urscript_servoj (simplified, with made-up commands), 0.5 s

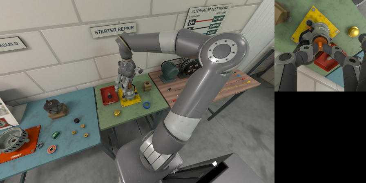R joints 79 36 93 112 -64 88 -120, 499 -60 198, 0 0 -100, -52 86 0, 7, tips 0 -16 175, 30 94 177, 0 14 177, -30 97 176. Torso joints 706. Camera 9 122 721, 58 -29 -76, -45 -89 0
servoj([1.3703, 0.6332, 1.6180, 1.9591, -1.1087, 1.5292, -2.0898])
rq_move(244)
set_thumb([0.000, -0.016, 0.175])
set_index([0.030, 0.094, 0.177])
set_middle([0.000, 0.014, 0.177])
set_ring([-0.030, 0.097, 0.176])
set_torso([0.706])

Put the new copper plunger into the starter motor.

servoj([1.3576, 0.6544, 1.6005, 1.9820, -1.1279, 1.4988, -2.0569])
rq_move(255)
set_thumb([0.000, 0.010, 0.161])
set_index([0.030, 0.095, 0.176])
set_middle([0.000, -0.026, 0.152])
set_ring([-0.030, 0.096, 0.176])
